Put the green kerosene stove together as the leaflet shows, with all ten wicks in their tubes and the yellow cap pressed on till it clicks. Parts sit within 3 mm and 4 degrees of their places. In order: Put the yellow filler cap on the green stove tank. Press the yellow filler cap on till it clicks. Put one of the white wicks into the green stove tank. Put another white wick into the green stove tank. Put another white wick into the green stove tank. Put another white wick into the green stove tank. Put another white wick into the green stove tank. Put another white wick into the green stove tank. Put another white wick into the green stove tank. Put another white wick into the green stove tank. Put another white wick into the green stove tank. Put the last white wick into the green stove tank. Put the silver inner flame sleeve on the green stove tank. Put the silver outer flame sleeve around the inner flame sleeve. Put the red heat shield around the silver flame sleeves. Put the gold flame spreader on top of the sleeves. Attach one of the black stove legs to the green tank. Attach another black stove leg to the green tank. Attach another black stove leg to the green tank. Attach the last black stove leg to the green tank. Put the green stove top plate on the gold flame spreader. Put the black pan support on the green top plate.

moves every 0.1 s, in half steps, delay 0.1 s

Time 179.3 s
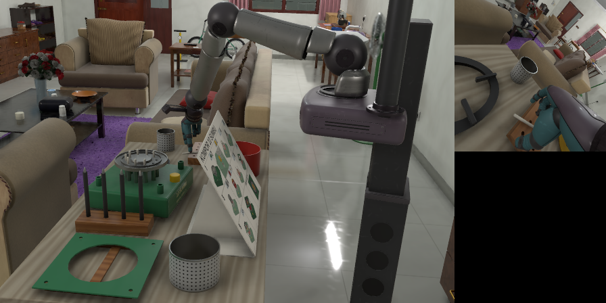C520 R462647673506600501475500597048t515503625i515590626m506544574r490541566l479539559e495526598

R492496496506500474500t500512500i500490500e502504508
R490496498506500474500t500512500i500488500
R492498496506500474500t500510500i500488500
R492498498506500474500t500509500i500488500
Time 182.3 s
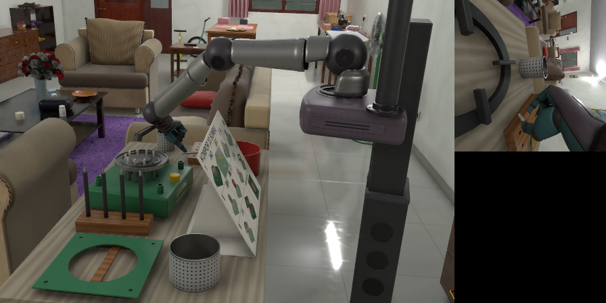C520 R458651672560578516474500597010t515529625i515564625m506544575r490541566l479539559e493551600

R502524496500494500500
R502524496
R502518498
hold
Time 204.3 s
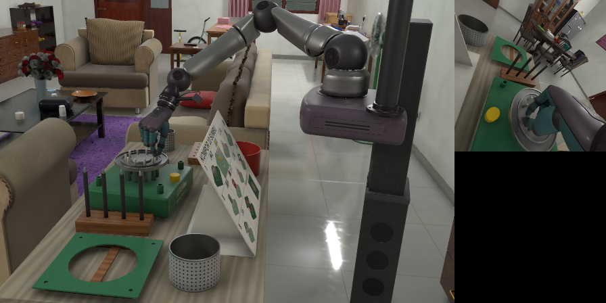C520 R444626593498600498440497420000t516537624i516555625m507544568r490541560l478540555e528528647

hold
Rt500504499i500497499
Rt500501500i500499500
Rt500499500i500501500
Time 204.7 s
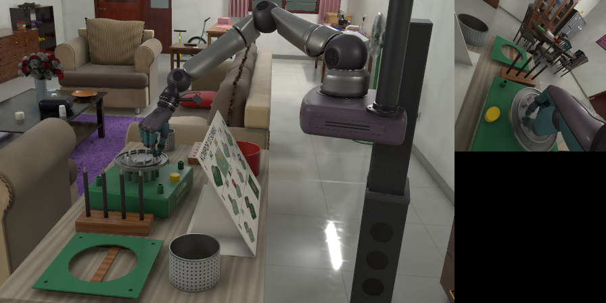C520 R444626593498600498440497420000t516537625i516556626m507544568r490541560l478540555e528528647

Rt500497500i500503500
Rt500495500i500505500
Rt500493500i499507500m500500502r500500502l500500502
Rt500495500
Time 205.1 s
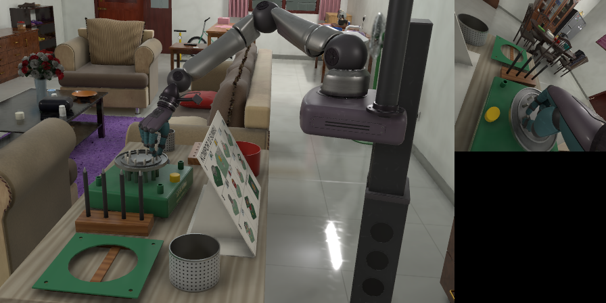C520 R444626593498600498440497420003t515534625i516559626m507544568r490541560l478540555e528528647

Rm500500502
Rm499500502r500500502l500500502
Rm499500502
Rm500500502r500500502
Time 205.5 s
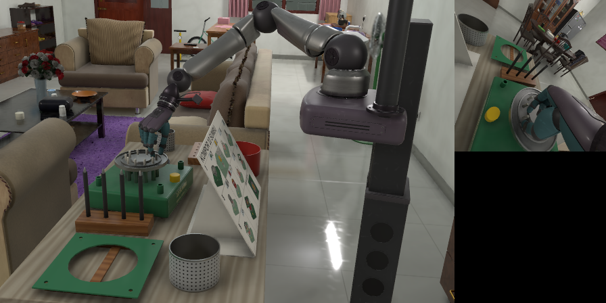C520 R444626593498600498440497420009t515530625i515563626m506544571r490541563l478540557e528528647

Rm500500502r500500502l501500501
R502496498t500501500m500500502l501500501
R502490498r500499501
R502484498r500499501l500499501
R502480500
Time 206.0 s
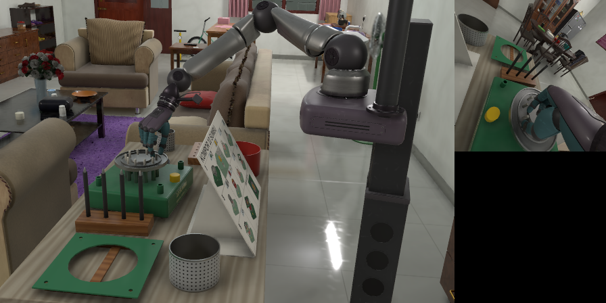C520 R444626593498600498440497420008t515530625i515564626m506544574r490541565l479540559e528527647

R502480500
R502484500
hold
hold
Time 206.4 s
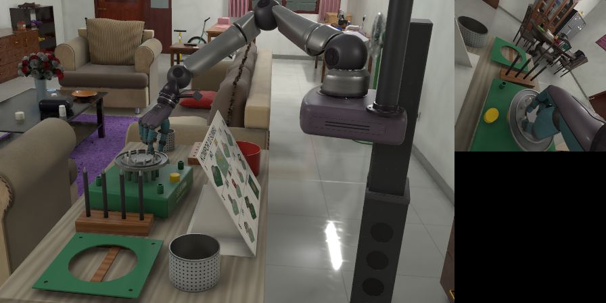C520 R444623593498600499440497420008t516531625i515564626m506544574r490540566l478539559e529526647

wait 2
Rt499498500i500502500m500500501
Rt499490502i500512502m499501510
Rt499475502i502526502m498513534
Rt500465499i505534499m499542547
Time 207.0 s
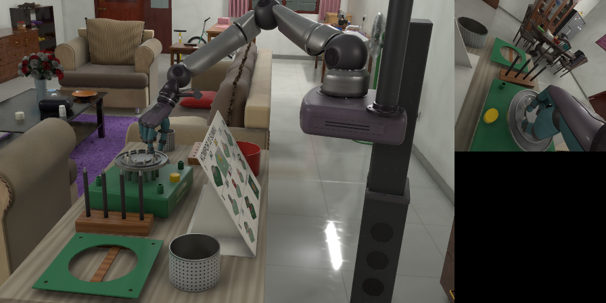C520 R444623593498600498440497420013t515528625i515567626m506544577r490540566l478539559e529525647

Rt501468497i507528497m499557538
Ri507517496m502543516
Ri504507498m502524502
Rt500497499m501510499
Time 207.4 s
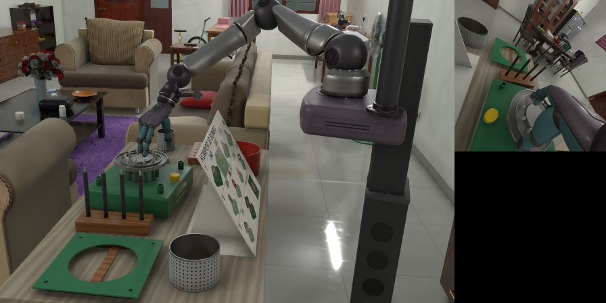C520 R444623593498600498440497420096t515490624i523605624m505598626r490540566l478539559e529525647

hold
hold
R502488510500502500500t500505501i500495501m500496500
R502480524500508500500t500509503i500494502m500497501
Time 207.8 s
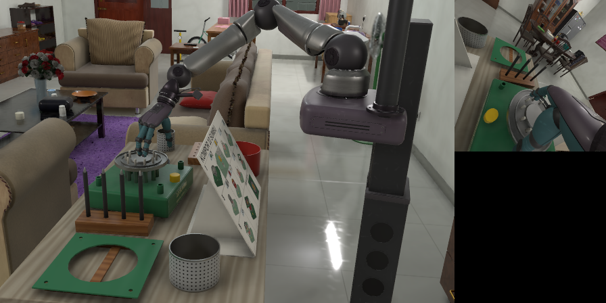C520 R444623593498600498440497420096t515489623i524605624m506605625r490540566l478539559e529525647

R500484556500518500500t500512503i500493502m500495501r500500497l501501498
R498494586500528500500t500501500i500498500m500498500r500500501l501500500
R496506616500538500500r500500501
R496512636500544498500l500500501
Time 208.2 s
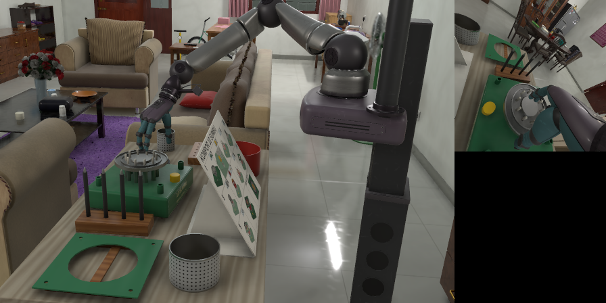C520 R444621602498600499433497426088t515497625i524599626m506601625r490540565l479539559e532524648

R496516646500548498500i500501500
R496518650500550498500
R496518650500550500500
R496518650500550500500
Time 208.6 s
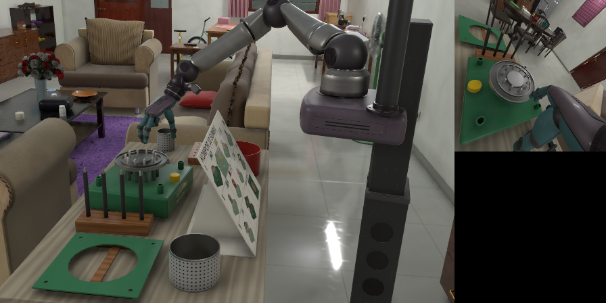C520 R442624624499600499416498445092t515493624i524600625m506601625r490540566l479539559e537524652

R496518650502548500500
R496516650502550498500
R496518648502550498500
R496516650502550500500
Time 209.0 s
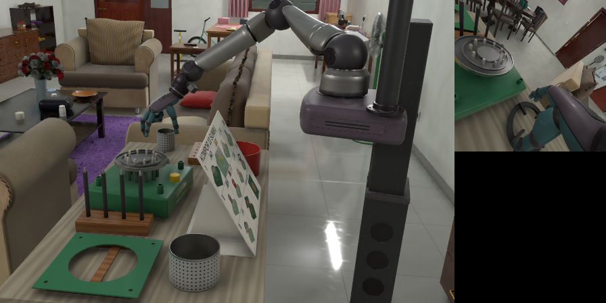C520 R441627647499600499405499469092t515493624i524600626m506601625r490540566l479539559e540526654

R496516650500550500500e496530504
R496516650500550500500e488536502
R496516648500550500500e482542500
R494518648502548498500
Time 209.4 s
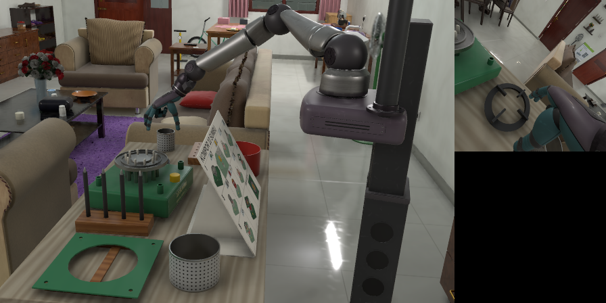C520 R440629671499600499400499495092t515493624i524600626m506601625r490540566l479539559e539530654

R494516644502548498500
R496518638502546498500
R496524618502540500500
R498534590502530500500
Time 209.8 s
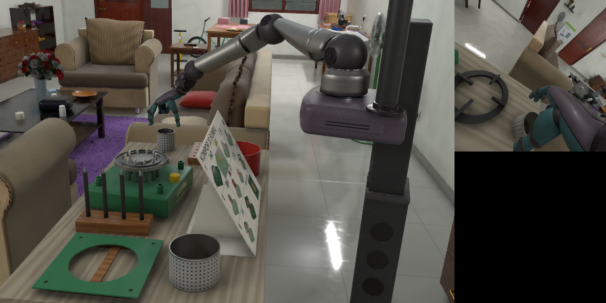C520 R438633695500600499403500523092t515493624i524600626m506601625r490540566l479539559e533540652

R500544556502520500500
R500544530
R502534510
hold
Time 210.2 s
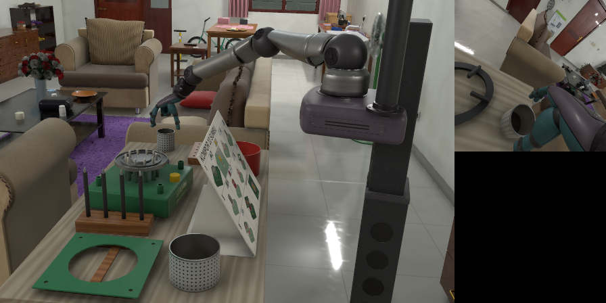C520 R438639703500600499405500531092t515493624i524600626m506601625r490540566l479539559e530548651

hold
hold
hold
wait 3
R500496496
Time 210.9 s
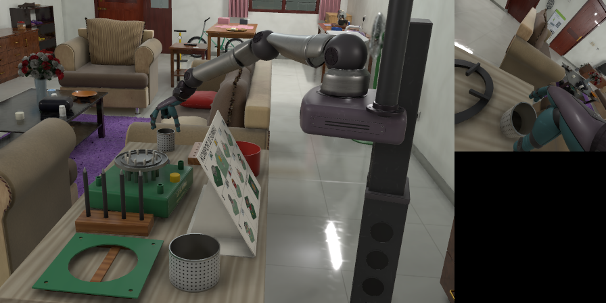C520 R438641703500600500405500532092t515493624i524600626m506601625r490540566l479539559e529550650

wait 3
R502510496t500506500i500495500m500495500
R502522496
R502532496t499506500m500495500
R502534496t499506500i500496500m500495500
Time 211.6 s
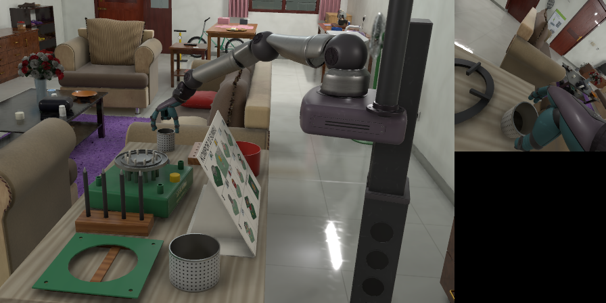C520 R438643703500600500405500532081t515499624i524595626m506596625r490540566l479539559e529553650

R502524496t500506500i500496500m500495500
R502514498t500506500i500496500m500495500
Rt500505500i500496500m501495500
Rt500505500i500496500m501495500
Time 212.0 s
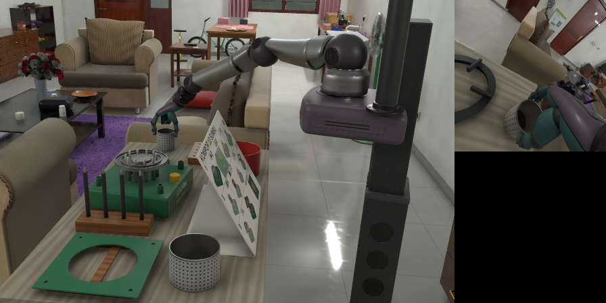C520 R438647703500600500405500532069t515506624i524590626m506590625r490540566l479539559e528556649

Rt500500501i500496500m500499500
Ri500501500
Rt500507500i500498500m500497500r500500499
Rt501515499i500495500m500494499r500500497l500500498
Rt501520498i499491500m500491499
Rr500500497l501500497
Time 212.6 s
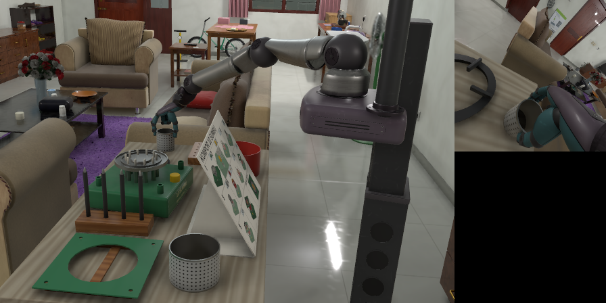C520 R438647703500600500405500532066t515508625i524588625m506589625r490540565l479539559e528556649

R502494498i499491500m500490499r500500497
R502480496l501501498
R500460492500502500500r500500497l500500498
R498432476500504500500
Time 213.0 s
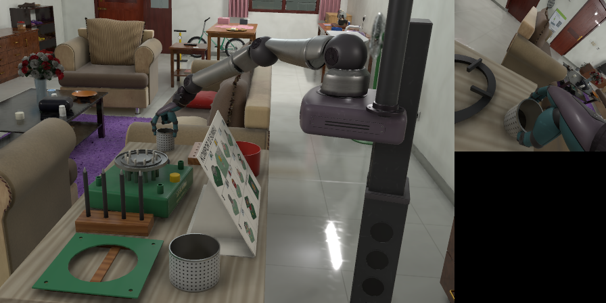C520 R438646702500600500405500532065t516509625i524588625m506589625r490540561l479540555e528555649

R496412452500508500500t500517498r500500497l500500498
R496408420500512500500
R496416392500516500500r499501498l500501498
R496432372500520500500
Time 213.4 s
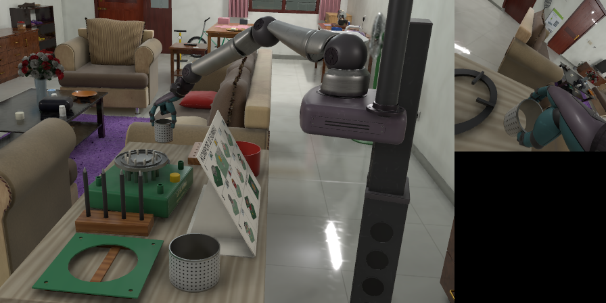C520 R437634695500600500407500536065t515508624i524588625m506589625r491540558l479540553e529539650

R496442362500522500500
R498448358500524500500r500501499l500501499
R498450358500524500500
R498448358500524500500
